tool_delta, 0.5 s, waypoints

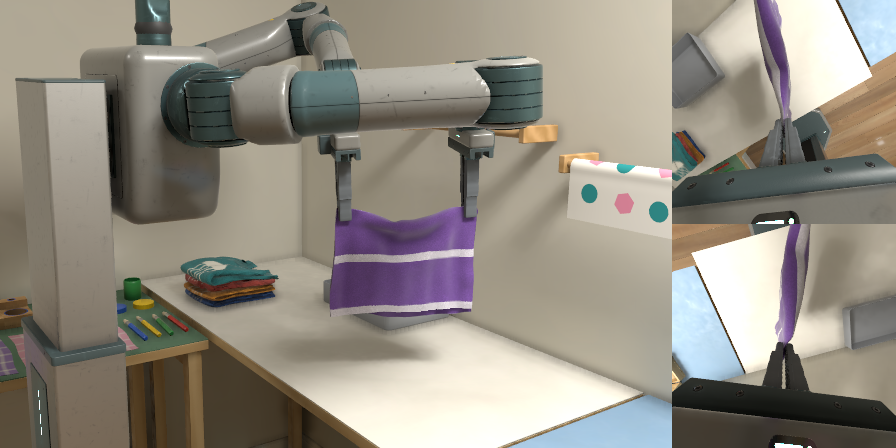R 267 273 1477, 4 99 10, -18 -9 98, 6. L 18 273 1432, 4 99 11, 17 10 -98, 5. Base. Camera 631, 0 20 98, 100 -1 0

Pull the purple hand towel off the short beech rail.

R488490552503499475499 L522562547496502474495 B500500500
